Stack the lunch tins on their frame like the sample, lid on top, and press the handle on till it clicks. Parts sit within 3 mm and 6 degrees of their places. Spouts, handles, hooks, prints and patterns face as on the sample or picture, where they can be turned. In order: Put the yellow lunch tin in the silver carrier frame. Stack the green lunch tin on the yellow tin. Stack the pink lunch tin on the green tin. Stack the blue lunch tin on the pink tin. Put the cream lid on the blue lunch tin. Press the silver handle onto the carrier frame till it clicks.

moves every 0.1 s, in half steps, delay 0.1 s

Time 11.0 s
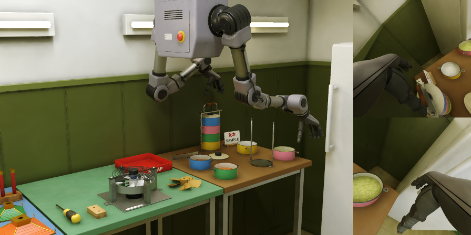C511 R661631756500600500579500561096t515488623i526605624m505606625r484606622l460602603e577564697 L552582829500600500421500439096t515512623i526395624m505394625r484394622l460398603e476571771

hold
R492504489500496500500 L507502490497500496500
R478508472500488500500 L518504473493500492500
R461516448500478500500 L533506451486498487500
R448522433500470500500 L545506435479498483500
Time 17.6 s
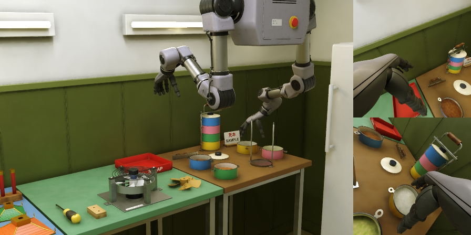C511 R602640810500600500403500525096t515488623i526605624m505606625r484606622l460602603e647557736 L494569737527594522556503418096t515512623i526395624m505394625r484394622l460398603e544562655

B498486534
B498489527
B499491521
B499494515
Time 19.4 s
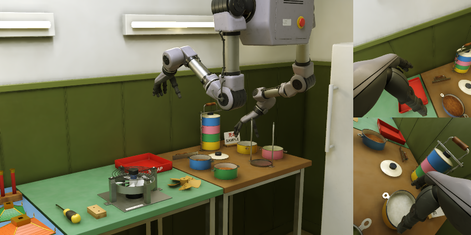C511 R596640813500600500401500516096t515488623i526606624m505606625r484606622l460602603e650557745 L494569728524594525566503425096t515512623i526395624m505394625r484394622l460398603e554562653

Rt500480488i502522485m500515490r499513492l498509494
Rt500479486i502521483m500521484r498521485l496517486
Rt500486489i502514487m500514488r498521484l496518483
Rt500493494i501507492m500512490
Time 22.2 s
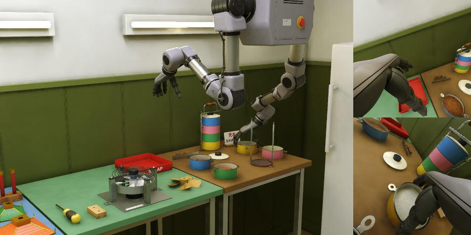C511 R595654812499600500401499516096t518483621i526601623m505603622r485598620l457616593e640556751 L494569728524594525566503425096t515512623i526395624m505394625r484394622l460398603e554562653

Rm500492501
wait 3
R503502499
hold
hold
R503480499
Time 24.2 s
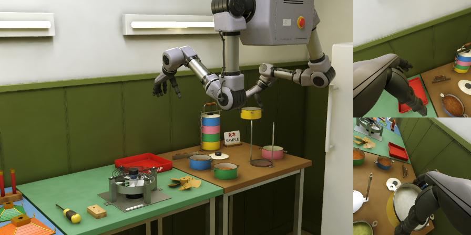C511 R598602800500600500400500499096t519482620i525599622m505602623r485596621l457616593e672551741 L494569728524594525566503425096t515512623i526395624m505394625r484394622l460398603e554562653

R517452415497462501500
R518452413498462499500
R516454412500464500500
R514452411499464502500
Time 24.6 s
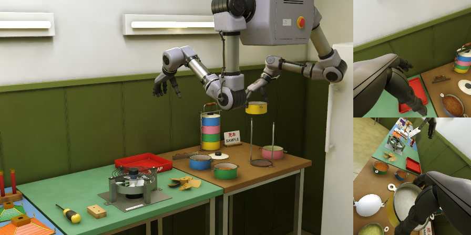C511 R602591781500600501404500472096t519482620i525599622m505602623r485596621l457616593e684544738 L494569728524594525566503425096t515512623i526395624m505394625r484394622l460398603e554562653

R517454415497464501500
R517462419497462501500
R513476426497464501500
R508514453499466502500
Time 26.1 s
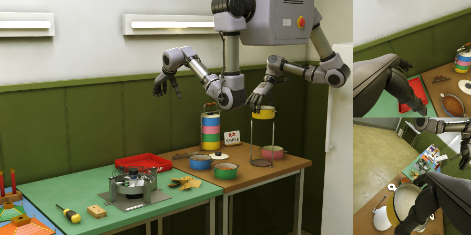C511 R606594757499600499427499432096t519482620i525599622m505602623r485596621l457616593e682548722 L494569728524594525566503425096t515512623i526395624m505394625r484394622l460398603e554562653

hold
hold
hold
R500522500
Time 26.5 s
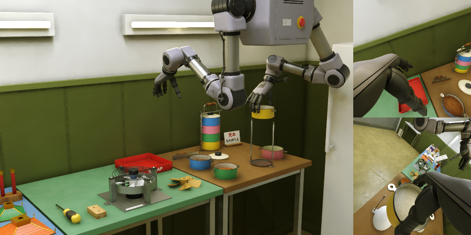C511 R606594757499600499427499432096t519482620i525599622m505602623r485596621l457616593e681548722 L494569728524594525566503425096t515512623i526395624m505394625r484394622l460398603e554562653

R501546498499498502500
R501550498
R502540501
R500532500
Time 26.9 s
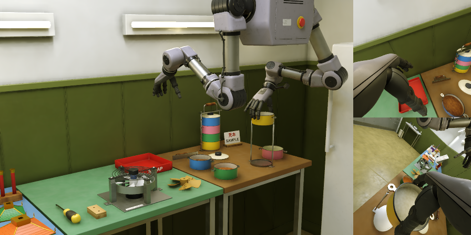C511 R606603757498600499427498431096t519482620i525599622m505602623r485596621l457616593e678551719 L494569728524594525566503425096t515512623i526395624m505394625r484394622l460398603e554562653

R500528500
R500524500
R500520500
R500512500
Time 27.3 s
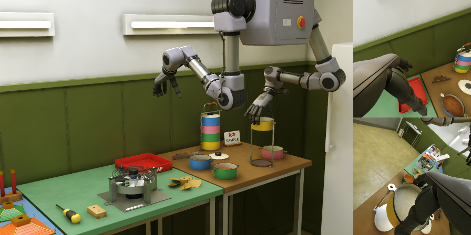C511 R606609757498600499427498431096t519482620i525599622m505602623r485596621l457616593e674552716 L494569728524594525566503425096t515512623i526395624m505394625r484394622l460398603e554562653

hold
hold
hold
R500520500
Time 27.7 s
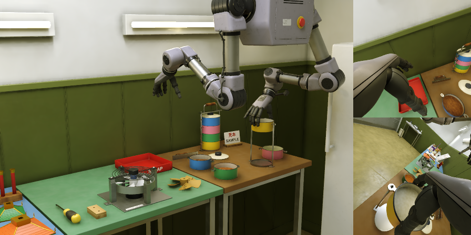C511 R606610757498600499427498431096t519482620i525599622m505602623r485596621l457616593e673553716 L494569728524594525566503425096t515512623i526395624m505394625r484394622l460398603e554562653

R500544500
R500562500
R499572502
R499580502
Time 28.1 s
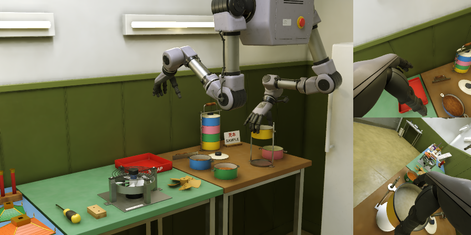C511 R606621757498600499427498431096t519482620i525599622m505602623r485596621l457616593e669555714 L494569728524594525566503425096t515512623i526395624m505394625r484394622l460398603e554562653

R500580500
R500578500
R500578500
R500572500
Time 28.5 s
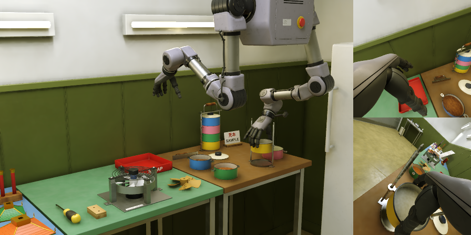C511 R606639757498600498427498431096t519482620i525599622m505602623r485596621l457616593e661558715 L494569728524594525566503425096t515512623i526395624m505394625r484394622l460398603e554562653

R500564500
R502544501
R500526500
R500512500
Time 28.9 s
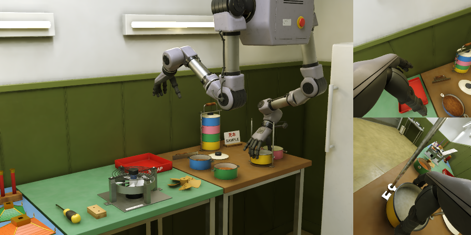C511 R606652757498600499427498431096t519482620i525599622m505602623r485596621l457616593e654560718 L494569728524594525566503425096t515512623i526395624m505394625r484394622l460398603e554562653

R500502500
hold
hold
hold
R500502500
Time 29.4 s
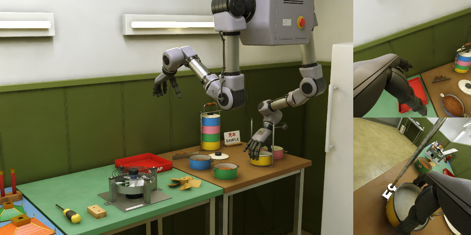C511 R606653757498600499427498431096t519482620i525599622m505602623r485596621l457616593e653560719 L494569728524594525566503425096t515512623i526395624m505394625r484394622l460398603e554562653

R500504500
R500498500
hold
hold
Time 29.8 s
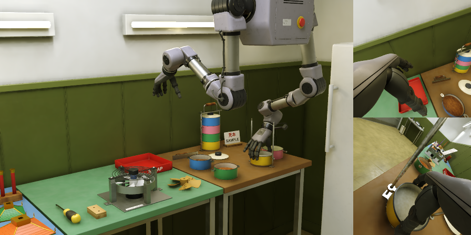C511 R606653757498600499427498431096t519482620i525599622m505602623r485596621l457616593e653560719 L494569728524594525566503425096t515512623i526395624m505394625r484394622l460398603e554561653

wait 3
R499498502t498505501i499493501m500494500r501494500
Rt499502500i500497500m500498500r500497500
Rt500499500i500501500m500501500r500501500
R500494500l500501499
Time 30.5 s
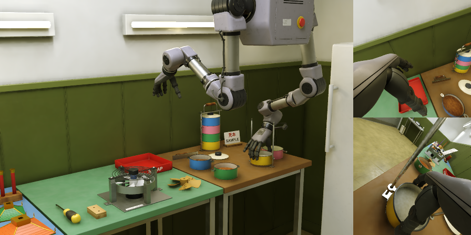C511 R606653757498600499427498431096t519482620i525599622m505602622r485596620l457616593e653560719 L494569728524594525566503425096t515512623i526395624m505394625r484394622l460398603e554562653

R503476499t500499500i500501500m500501500r500501500
R505454498500498500500t500500499i500501500m500501500r500501500l500502498
R512430497500494500500t500498498i500502500m500502500r500502500l499503497
R519412498500490500500t499494498i500505501m500506501r499507500l499505494
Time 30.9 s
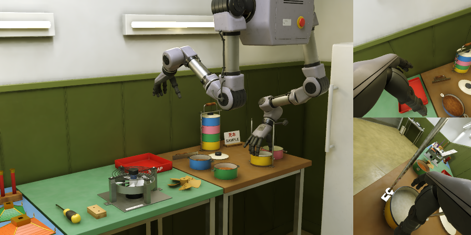C511 R607646757498600499428498431096t519480619i526601622m505603623r485598621l457617591e656559717 L494569728524594525566503425096t515512623i526395624m505394625r484394622l460398603e554561653

R527402495498488499500t498491497i500504502m500511498r499512499l498506492
R529398494499486497500t497491493i501510497m500512495r498516495l499504495
R529404494500486500500t498490491i502514492m500511493r499513494l499505494
R528408493500488500500t498492492i501513491m500508495r499511493
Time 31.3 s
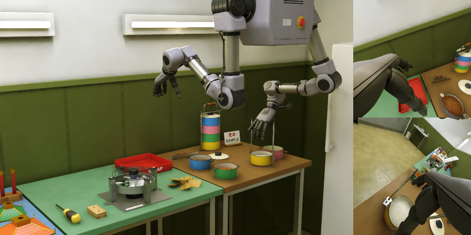C511 R612624756499600500435499424096t516470614i526610622m505615619r483613618l456622585e669555715 L494569728524594525566503425096t515512623i526395624m505394625r484394622l460398603e554562653

R522428495498490499500
R515450496498492499500t499499499
R507474499t500502501
R503494499
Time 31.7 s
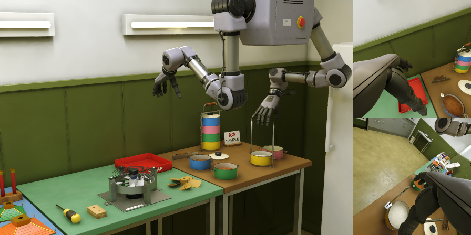C511 R617610755499600499440499420096t515465608i528621614m505622616r482621612l455625582e682548719 L494569728524594525566503425096t515512623i526395624m505394625r484394622l460398603e554562653

Rt500503502i500500501
Rt500503502
Rt500503503
Rt500502503i500499500
Rt500502503l500499501 B500503503
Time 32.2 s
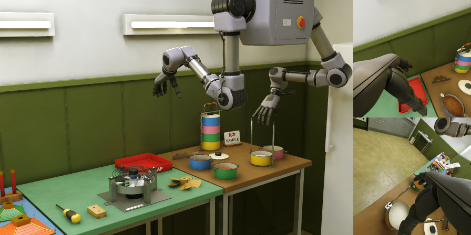C511 R617610755499600499440499420096t515469611i528621615m505622616r482621612l455625582e683548719 L494569728524594525566503425096t515512623i526395624m505394625r484394622l460398603e554562653

Rl500499502 B502511511
Rl500498502 B503522524
Rt499500501l500499501 B504534536
Rl500499502 B505544546
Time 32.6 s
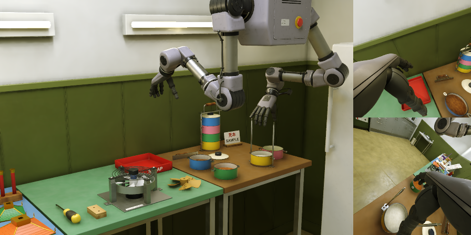C511 R610610753499600499443499418096t516471614i528620615m505622616r482621612l455623584e677548720 L488569722523594526569503427096t515512623i526395624m505394625r484394622l460398603e551562649

Rt500501501l500498502 B506552554
Rl501498503 B506559562
Rl500498502 B506562566
Rl500499501 B506563566
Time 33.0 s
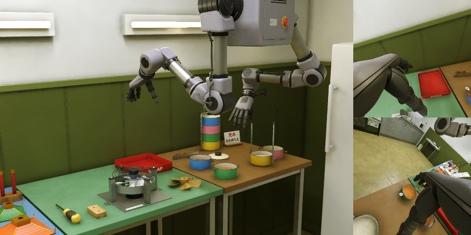C511 R579610741499600499458499409096t515472616i528620615m505622616r482621612l456620589e650548719 L464569690518594529579503439096t515512623i526395624m505394625r484394622l460398603e538562628

Rl500498502 B506563566
Rl500498502 B506558561
Rl501498502 B506553556
Rl501498502 B505546550
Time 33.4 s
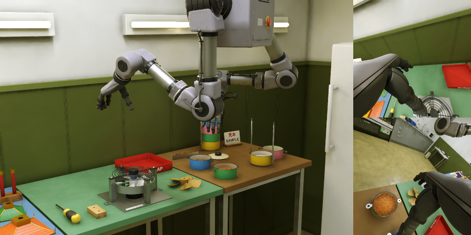C511 R545610719500600499476499403096t515472616i528620615m505622616r482621612l457618590e619548712 L442569646512594532590503456096t515512623i526395624m505394625r484394622l460398603e527562601

B504537540
Rl500499501 B503526528
B502514515
hold
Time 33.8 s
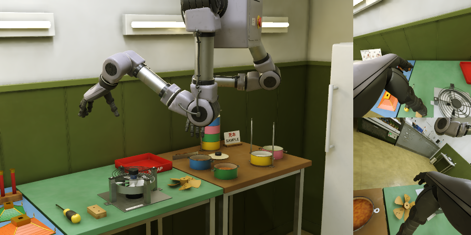C511 R526610702500600499489499401096t515472616i528620615m505622616r482621612l457616592e600548705 L433569617508594533595503468096t515512623i526395624m505394625r484394622l460398603e523562583

hold
hold
hold
hold
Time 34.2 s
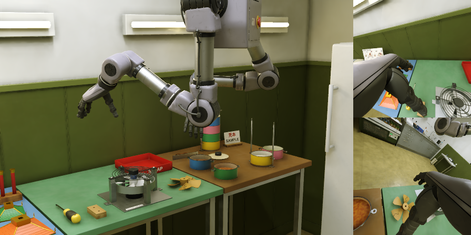C511 R525610702500600499489499401096t515472616i528620615m505622616r482621612l457616592e600548705 L433569616508594533595503469096t515512623i526395624m505394625r484394622l460398603e523562582

hold
R513516504500494500500
R529532510500486500500
R542548514500480500500
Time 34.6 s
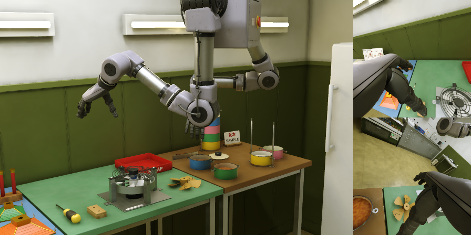C511 R527612702500600499493499400096t515472616i528620615m505622616r482621612l457616592e600548704 L432569616508594533595503469096t515512623i526395624m505394625r484394622l460398603e523562582

R553560519502474501500
R560568523502472501500
R560570523501472498500
R561570521501470498500
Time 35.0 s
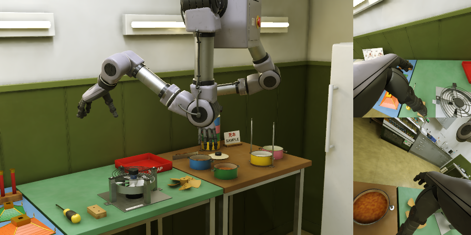C511 R539626707500600499512499401096t515472616i528620615m505622616r482621612l457616592e601547703 L433569616508594533595503469096t515512623i526395624m505394625r484394622l460398603e523562582

R560568518502470501500
R559568520502472501500
R555562520502474501500
R541548516503478499500
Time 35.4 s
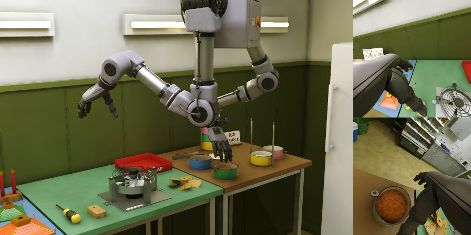C511 R552641711500600499533499406096t515472616i528620615m505622616r482621612l457616592e598550700 L433569616508594533595503469096t515512623i526395624m505394625r484394622l460398603e523562582

R529532510501486498500
R513516504500494500500
hold
hold
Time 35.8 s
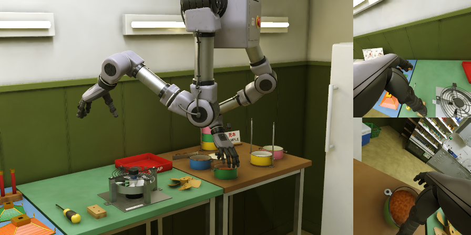C511 R557647713500600500542500409096t515472616i528620615m505622616r482621612l457616592e596551698 L432569616508594533595503469096t515512623i526395624m505394625r484394622l460398603e523562582

hold
R500516500
R502532501
R501534503
R501528503
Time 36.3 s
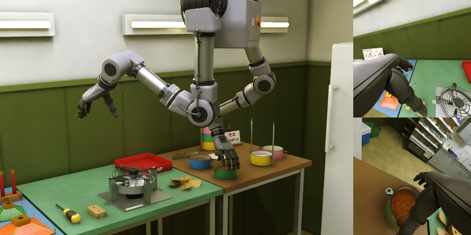C511 R558651713500600500542500409096t515472616i528620615m505622616r482621612l457616592e594552698 L432569616508594533595503469096t515512623i526395624m505394625r484394622l460398603e523562582

R502516501
hold
R500500500
hold
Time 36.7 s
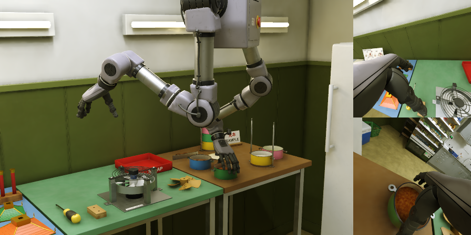C511 R558654713500600500542500409096t515472616i528620615m505622616r482621612l457616592e591554697 L432569616508594533595503469096t515512623i526395624m505394625r484394622l460398603e523562582

Rt500499500i500497503m500497504r500497503
Rt501507504i499494503m500493503r501491504
Rt502516507i499491504m500490503r501491504
Rt501514505i499491504m500490503r501491503
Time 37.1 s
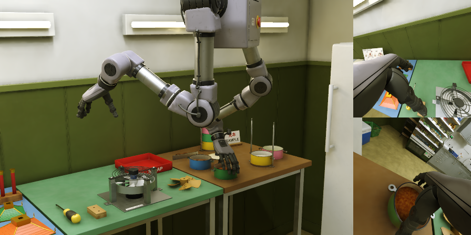C511 R558654713500600500542500409096t516477619i527618617m505619619r483618615l457616592e591554697 L432569616508594533595503469096t515512623i526395624m505394625r484394622l460398603e523562582

Rt501516505i499491503m500491502r501491503
Ri499491503m500492502r501490503
Rt500503500i499490502m500490501r501490502
Rt500500499i499490502r501490502
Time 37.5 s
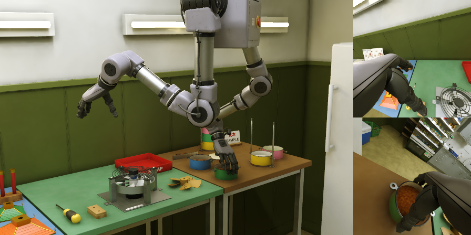C511 R558654713500600500542500409096t517488623i526607621m505610621r484605619l457616592e591554697 L432569616508594533595503469096t515512623i526395624m505394625r484394622l460398603e523562582

Ri499490502m500490501r501490502
Ri499490501m500491501r501490501
Ri499491501m500494501r501490501
Rt499505501
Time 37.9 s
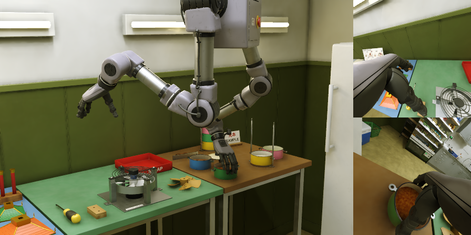C511 R558654713500600499542500409096t518484621i526601622m505603621r485598620l457616592e591554697 L432569616508594533595503469096t515512623i526395624m505394625r484394622l460398603e523562582

hold
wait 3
R503502499
hold
hold
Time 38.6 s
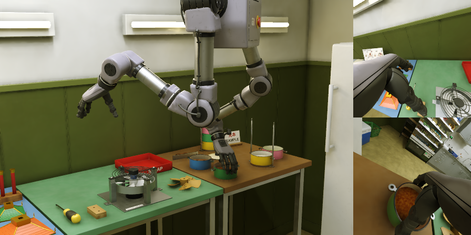C511 R558654713500600500542500409096t518483620i525599622m505602622r485597620l457616592e591554697 L432569616508594533595503469096t515512623i526395624m505394625r484394622l460398603e523562582

hold
R498480499
R496456498
R489432499502506501500
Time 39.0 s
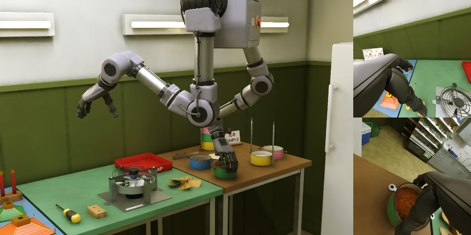C511 R558652713500600500542500409096t518483620i525599622m505602622r485597620l457616592e592553698 L432569616508594533595503469096t515512623i526395624m505394625r484394622l460398603e523562582

R479414498500512500500
R466410497500518500500
R457412492500522500500
R453412491498524499500
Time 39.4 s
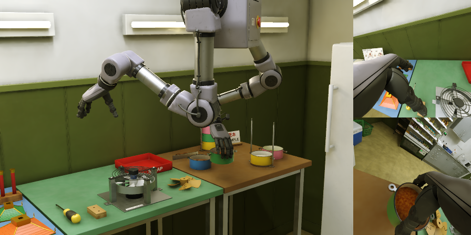C511 R552633712500600501532501405096t518483620i525599622m505602622r485597620l457616592e602547703 L432569616508594533595503469096t515512623i526395624m505394625r484394622l460398603e523562582

R453414492498524499500
R453414492499524502500
R453416492499524502500
R453414492499526502500
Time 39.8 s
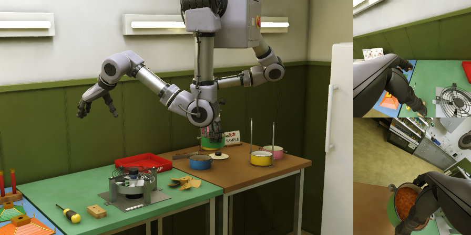C511 R542614710500600500514500401096t518483620i525599622m505602622r485597620l457616592e607539713 L432569616508594533595503469096t515512623i526395624m505394625r484394622l460398603e523562582

R452414494499526502500
R454416493498524499500
R457424492498520499500
R465440494499516502500
